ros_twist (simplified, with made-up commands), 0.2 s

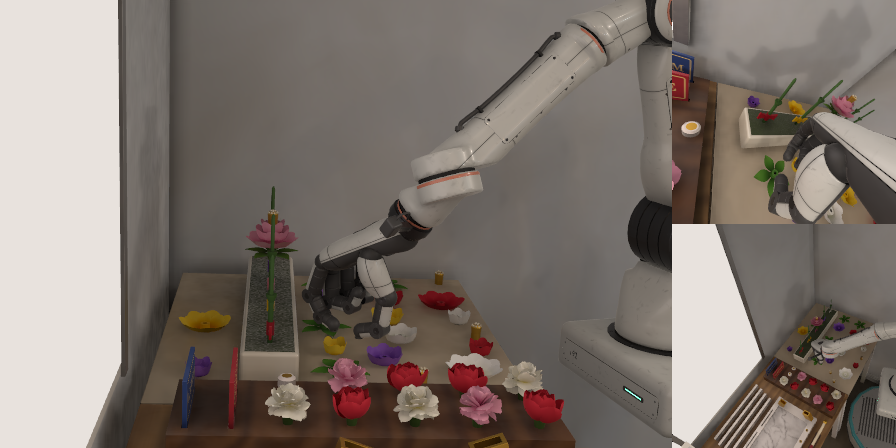R 588 -44 65, 0 1 -100, 59 -81 -1, 13, tips 24 42 154, 25 91 157, 9 62 105, -14 57 94, -30 56 84. Base. Camera 1029 1158 553, -32 -92 -24, -95 31 5

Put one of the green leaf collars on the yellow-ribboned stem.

twist: {linear: {x: -0.004, y: -0.060, z: -0.089}, angular: {x: 0.00, y: 0.01, z: -0.53}}
gripper: {position: 0.013}
thumb: {thumb_x: 0.000, thumb_y: 0.000, thumb_z: 0.000}
index: {index_x: 0.000, index_y: 0.000, index_z: 0.000}
middle: {middle_x: 0.000, middle_y: 0.000, middle_z: 0.000}
ring: {ring_x: 0.000, ring_y: 0.000, ring_z: 0.000}
little: {little_x: 0.000, little_y: 0.000, little_z: 0.000}
cmd_vel: {linear: {x: 0.000, y: 0.000}, angular: {z: 0.00}}
